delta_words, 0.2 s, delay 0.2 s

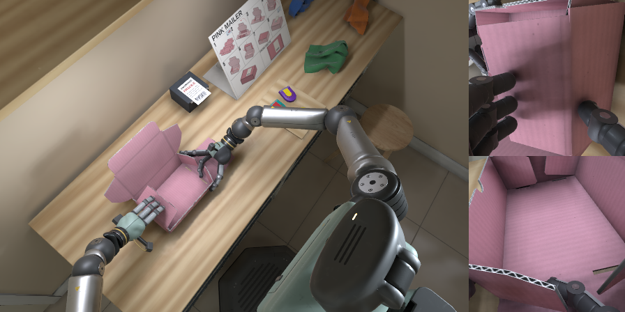R -69 1146 424, -64 41 -65, -69 7 72, 126, tips 0 -69 144, 23 107 124, 0 104 128, -23 4 141. L -222 1086 272, 41 63 66, -52 75 -40, 55, tips 0 38 145, 23 -36 146, 0 -35 147, -23 -35 146. Base. Camera 1999, 5 91 40, 100 -5 0

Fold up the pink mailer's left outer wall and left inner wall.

R right 1 down 6 away 1 tipright 1t500502501i500496504m500499500r500501504 L right 1 down 1 away 1 tipaway 0 close 7t500496500i500504500m500502500r500502500 B500500500
